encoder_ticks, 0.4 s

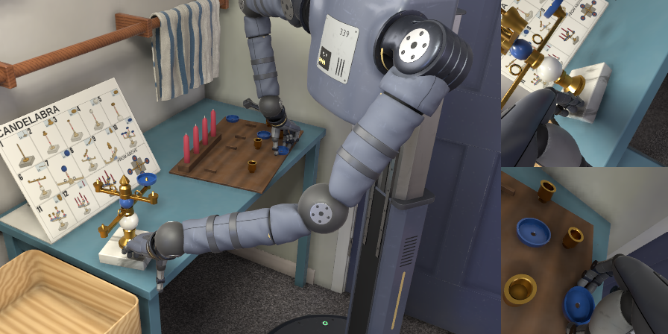R joints -12 81 -82 101 38 -47 -153, -49 -524 23, 0 1 -100, -87 -50 0, 48, tips 15 14 124, 24 78 126, 6 78 125, -10 40 66, -22 40 59. L joints 31 0 -42 49 67 -46 -77, 527 -68 32, 13 -15 -98, -13 98 -17, 96, tips 15 12 123, 21 -106 124, 4 -106 126, -13 -107 122, -28 -104 102. Torso joints 847. Base. Camera 735 935 882, -36 -79 -49, -91 40 3
1909,2965,1110,3195,2478,1516,306,48,15,14,124,24,78,126,6,78,125,-10,40,66,-22,40,59,2398,2051,1569,2604,2806,1522,1173,96,15,12,123,21,-106,124,4,-106,126,-13,-107,122,-28,-104,102,847,0,0,2048

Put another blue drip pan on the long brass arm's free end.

1909,2966,1110,3195,2474,1515,303,32,16,21,124,23,74,126,6,73,125,-10,40,65,-21,40,58,2401,2049,1566,2596,2800,1521,1177,96,15,12,123,22,-106,124,4,-103,126,-13,-107,122,-28,-104,102,847,0,0,2048
